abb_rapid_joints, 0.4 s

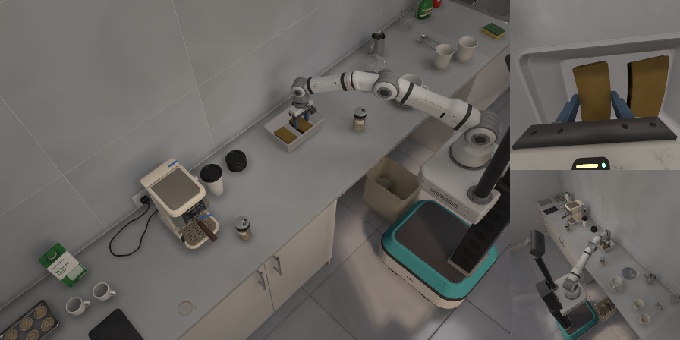R joints -26 66 46 0 68 -153, 724 319 36, 0 0 -100, 2 100 0, 58. Torso joints 543. Base. Camera -269 1291 1534, 50 -34 -80, -66 -74 -11
MoveAbsJ [-25.6,65.7,46.5,0.3,68.0,-153.3], vmax, fine, tool0;
g_MoveTo 58.3;
Set_torso [543.4];
Set_base [0.0,0.0,0.0];

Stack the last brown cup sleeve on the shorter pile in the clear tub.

MoveAbsJ [-25.4,65.7,46.4,0.5,68.1,-153.7], vmax, fine, tool0;
g_MoveTo 73.8;
Set_base [0.2,0.0,0.0];
